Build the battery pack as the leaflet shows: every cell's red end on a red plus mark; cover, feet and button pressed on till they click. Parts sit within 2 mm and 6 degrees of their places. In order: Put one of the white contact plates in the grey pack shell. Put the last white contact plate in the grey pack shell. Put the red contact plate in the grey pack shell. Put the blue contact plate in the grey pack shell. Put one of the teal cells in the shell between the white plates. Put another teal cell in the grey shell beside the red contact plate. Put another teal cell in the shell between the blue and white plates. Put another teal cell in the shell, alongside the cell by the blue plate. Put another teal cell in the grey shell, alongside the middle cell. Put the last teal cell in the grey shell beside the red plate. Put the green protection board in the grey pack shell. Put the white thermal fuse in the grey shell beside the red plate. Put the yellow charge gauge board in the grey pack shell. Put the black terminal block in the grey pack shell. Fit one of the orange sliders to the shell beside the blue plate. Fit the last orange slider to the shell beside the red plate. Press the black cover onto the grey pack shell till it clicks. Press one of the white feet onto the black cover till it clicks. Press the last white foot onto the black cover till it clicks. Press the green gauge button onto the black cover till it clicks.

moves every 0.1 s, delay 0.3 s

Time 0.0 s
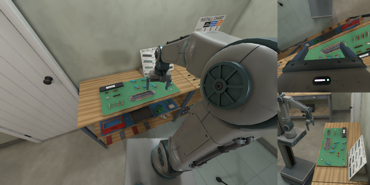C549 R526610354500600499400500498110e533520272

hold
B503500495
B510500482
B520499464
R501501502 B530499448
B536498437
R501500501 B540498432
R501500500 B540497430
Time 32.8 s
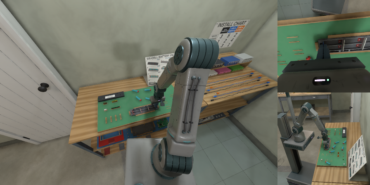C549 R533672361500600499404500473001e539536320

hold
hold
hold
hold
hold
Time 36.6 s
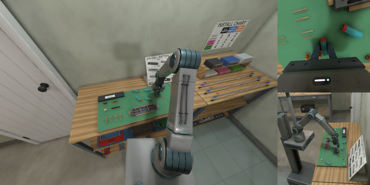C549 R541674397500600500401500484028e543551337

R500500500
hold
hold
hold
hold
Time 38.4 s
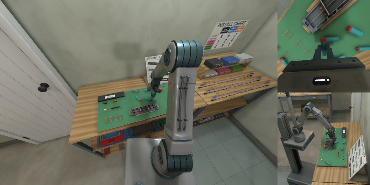C549 R527663380501600500407501537017e530538322

R476506470499538500500
R483507479500530500500
R490508487500520500500
R496505494500510500500
R499502498
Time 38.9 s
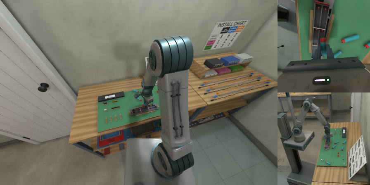C549 R511665360501600499455501589017e517533312

hold
R500500501500500500500
hold
R500500500
R500501500
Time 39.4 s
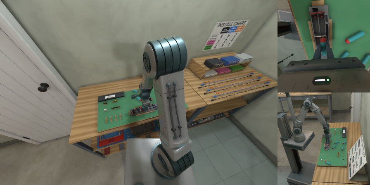C549 R508667356501600499472501596017e513533311

R500503500500501500500
R500505500
R500505500
R500504500
R500503500
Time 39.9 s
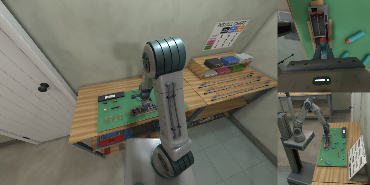C549 R508668357501600499473501596017e513534311

R500504500
R500505500
R500506500
R500506500
R501505500
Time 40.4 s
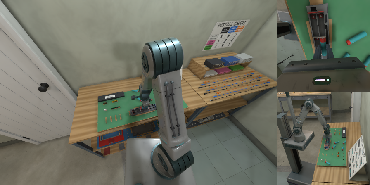C549 R508671357501600499473501596017e512535314

R501505499
hold
hold
R500500501500500500510
R500500501500500500505
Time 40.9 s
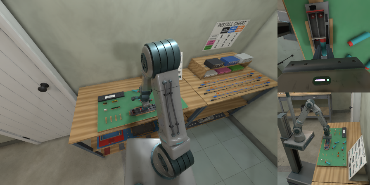C549 R508673356501600499473501596017e512536316

hold
hold
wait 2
R500494500
R500488501
R502485508500501500500
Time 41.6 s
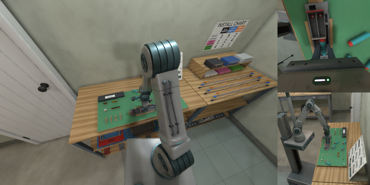C549 R508673357501600499473501596022e512537316

R504486517500502500500
R506488530500503500500
R509491540500504500506
R511494547500505500500
R511496550500505500500e505517526
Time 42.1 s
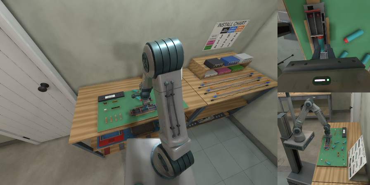C549 R509667361501600499475501597022e513535314

R511498552500505500500
R511500552500505500500
R511503551500505500500
R510504548501505500500
R509506542501505500500
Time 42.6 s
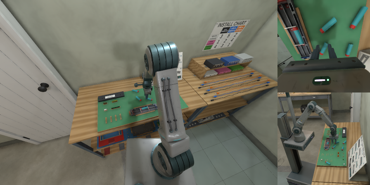C549 R515665387501600499484501599028e515544328

R507507534501505500500
R505509523501504500500
R503509513501503501500
R502506505
R501501502500500500500
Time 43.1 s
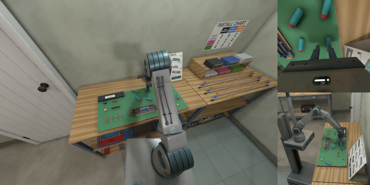C549 R519668409501600499493501600028e516557340

R500500500
hold
hold
R500504500
R500508500
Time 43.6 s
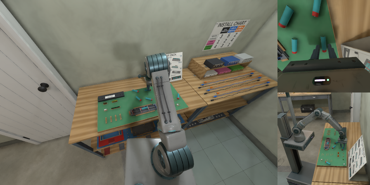C549 R520670411500600499495501600028e516558341

R500511500
R500511500
R500508500
R500504500
hold
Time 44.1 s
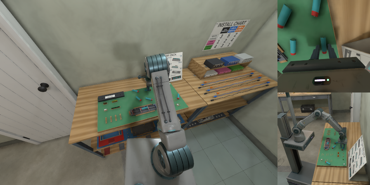C549 R520673411500600499495501600028e516560342

R500500500500500500472
hold
hold
hold
hold
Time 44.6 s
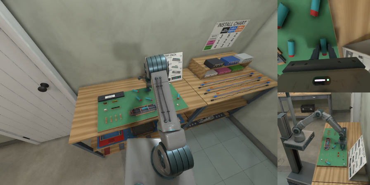C549 R520675411500600499495501600026e516561343

hold
R500496500
R500491499500498500500
R499488497500491500500
R498487495500481500500
R496487490500470500500
R493487485500462500500
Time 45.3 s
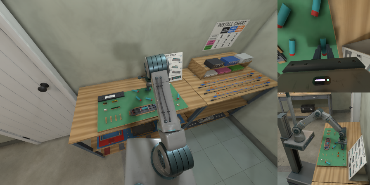C549 R520672411500600499492501600017e516560342

R490488479500459500500
R488490475500459500500
R487492471500459500500
R486493469500458500500
R485494468500458500500
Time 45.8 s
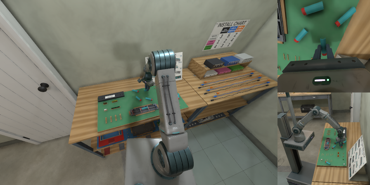C549 R516666404500600500436501577017e520552337

R485495468500458500500
R485496467500459500500
R485498467499459500500
R484499468499458500500
R485499468500458500500
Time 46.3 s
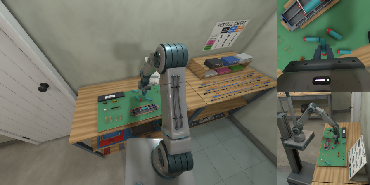C549 R509663387500600500401500511017e524543328

R485500467500458500500
R485500467500459500500
R485502469499459500500
R486503470499459500500
R488504473500458500500
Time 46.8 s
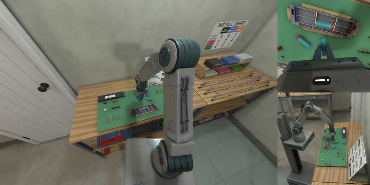C549 R500663370500600500421500439017e527537320

R489504477500458500500
R491505481500459500500
R493506485500461500500e507503505
R495506490500469500500e506504506
R498505494500479499500e504504506
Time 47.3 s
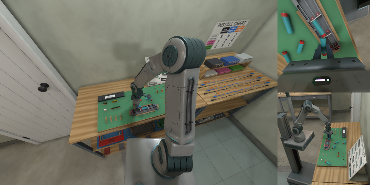C549 R494664356500600499486499401017e528535317

R499503497500489500500e501502504
hold
R500500500500500500500
hold
hold
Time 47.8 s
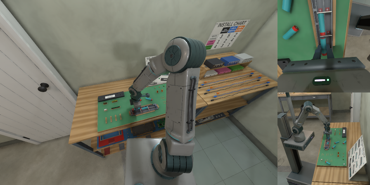C549 R492667352500600499527499404017e531536319

hold
R500501500
R500503500
R500505500
R500506500
R500505500
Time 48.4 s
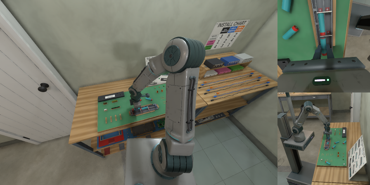C549 R492668352500600499527499404017e530536320

R500503500
R500503500
R500505500
R500506500
R500506500
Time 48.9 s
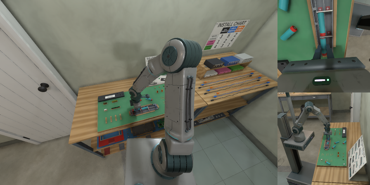C549 R492670352500600499527499404017e529538322

R500505500
R500505500
hold
hold
R500500500500500500510
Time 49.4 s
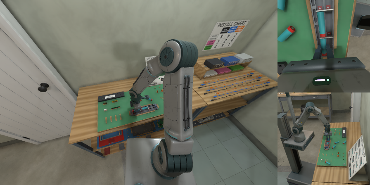C549 R492673352500600499527499404017e528539323

R500500500500500500505
hold
hold
hold
hold
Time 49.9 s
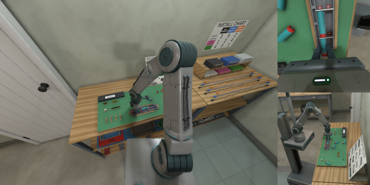C549 R492673352500600499527499404022e528539324

R501494500
R500489501
R500485508500503500500
R499485518500506500500
R499488531500510500500
R498491541500512500506
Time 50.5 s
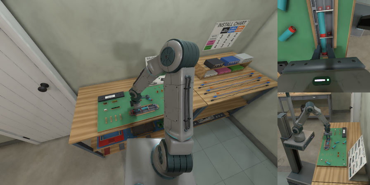C549 R492671352500600499527499404022e529538322

R498494549500513500500
R498496552500513500500
R498498552500513500500
R497500552500513500500
R497502552500514500500
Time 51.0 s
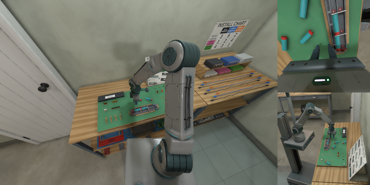C549 R491665369500600499510499400028e531541326

R498504550501514500500
R498506543501513500500
R499508534501512500500
R498509523501510500500
R499509514500507500500
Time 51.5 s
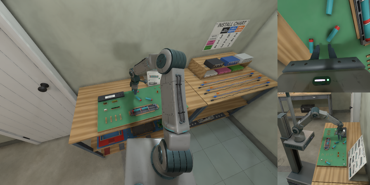C549 R490666399500600499482499402028e528556341

R499505506
R500502502501501500500
hold
hold
R500504500
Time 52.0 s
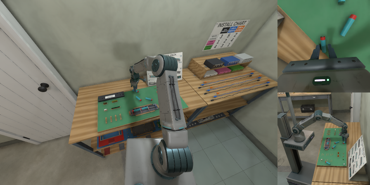C549 R489670408500600498470499405028e526562345

R500508500
R500511500
R500511500
R500508500
R500504500
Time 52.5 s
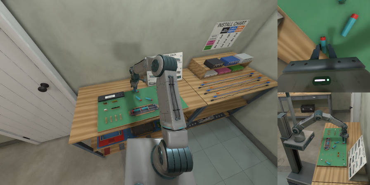C549 R489672408501600500470500405028e526563346

hold
hold
R501500500499500500472
hold
R500500500500500500500
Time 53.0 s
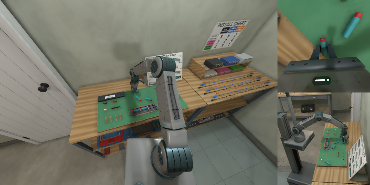C549 R489675408501600500470500405028e525564347

hold
hold
hold
R500495500
R500491500500501500500
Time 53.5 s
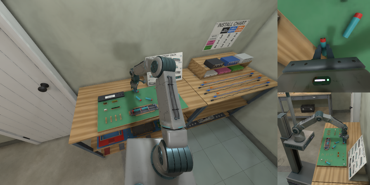C549 R489675408501600499470499405017e525565347

R502486497500510500500
R505485493500520500500
R510484486500531500500
R516486480500539500500
R521487473500543500500
R523490468500544501500
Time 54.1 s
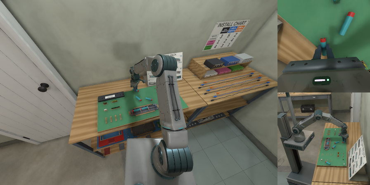C549 R490670407501600499456500410017e525561344

R525492466500544500500
R527494466500544500500
R527496466499544500500
R527498465499543500500
R527500465500543500500
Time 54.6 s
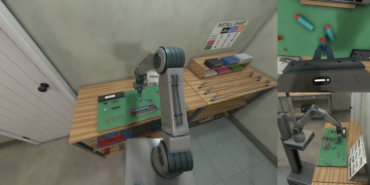C549 R502664391500600500404500473017e524544329

R526501465500544500500
R525502467500544500500
R522503471499543500500
R519505476499543500500
R515506480499542500500
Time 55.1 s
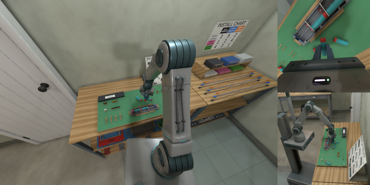C549 R516663372500600500414500551017e524535317

R511506486500533499500
R506506492500522499500
R503504497500511500500
R501502499
hold
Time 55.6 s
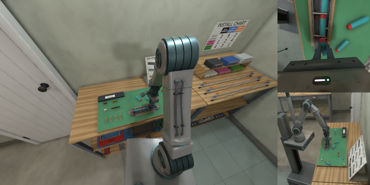C549 R524666362500600499463501593017e522533314

hold
hold
R500502500
R500503500
R500505500500501500500
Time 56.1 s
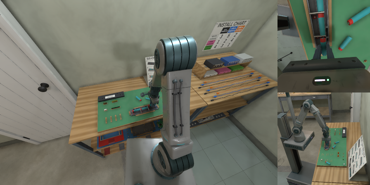C549 R525667361500600499473501596017e522534314

R500505500
R500505500
R500503500
R500504500
R500505500
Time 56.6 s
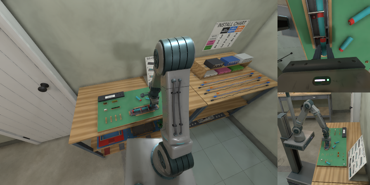C549 R525669361500600499473501596017e521535316

R500506500
R500505500
R500505499
R500505499
hold
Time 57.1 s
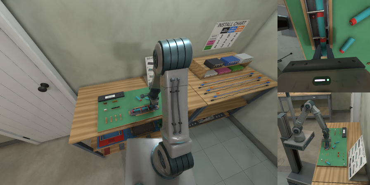C549 R524672361500600499473501596017e521536318

hold
R500500500500500500510
R500500500500500500505
hold
hold
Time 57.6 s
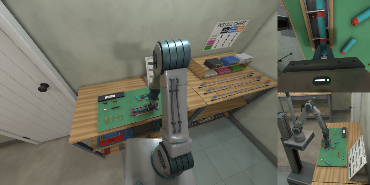C549 R524673361500600499473501596017e521537320

hold
hold
R500494500
R502488501500499500500
R510484504500495500500
R519485508500491500500
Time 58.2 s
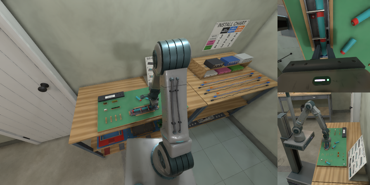C549 R524673361500600499473501596022e521537320

R532487514500486500500
R542490518500483500506e528501503
R549493521500481500500e532504507
R551495521500480500500e531506509
R551497522500480499500e531508511
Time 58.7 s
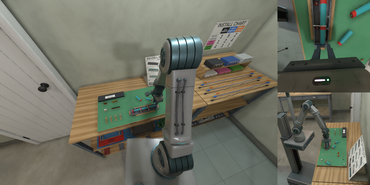C549 R537665366500600500455500590028e530534317

R552498522500481499500e531511512
R553500522500481500500
R552502522500481500500
R551504522500480500500
R550505521500480500500
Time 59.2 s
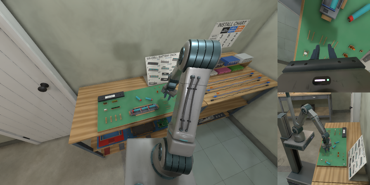C549 R561664376500600499429501571028e543538321

R544506518500481500500
R536508515500482499500
R523510511500485499500
R514510507501490500500
R506506503501495500500
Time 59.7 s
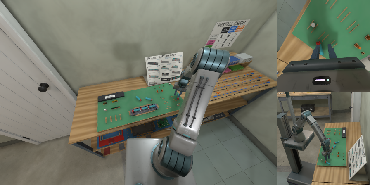C549 R586666387500600499409500541028e560547327

R502502500
hold
hold
R500504500
R499508500
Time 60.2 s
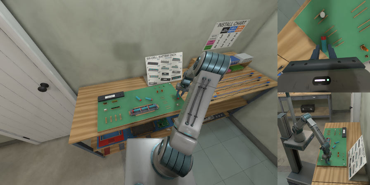C549 R592670389500600499404500529028e566552330

R498511500
R499511500
R500508500
hold
R500501500
